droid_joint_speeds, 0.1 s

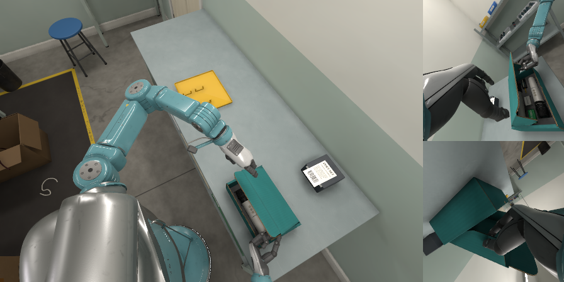R joints 24 54 -52 119 11 0 -72, 482 -111 117, 95 30 7, -27 92 -28, 1, tips 16 26 124, 19 40 121, 6 45 63. L joints 92 53 -67 120 88 -58 -1, 471 101 286, 22 -14 -97, -37 90 -22, 47, tips 15 -4 124, 15 -89 126, 7 -43 74. Torso joints 282. Base. Camera 282 -81 939, 19 43 -88, 89 -46 -3

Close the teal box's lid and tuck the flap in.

[0.00, 0.00, 0.00, 0.00, 0.00, 0.01, 0.00, 1.00, 0.000, 0.000, 0.000, 0.000, 0.000, 0.000, 0.000, 0.000, 0.000, 0.08, -0.75, -0.12, -0.35, -0.25, -0.15, 0.75, 0.50, 0.000, 0.000, 0.000, 0.000, 0.000, 0.000, 0.000, 0.000, 0.000, 0.000, 0.000, 0.000, 0.00]
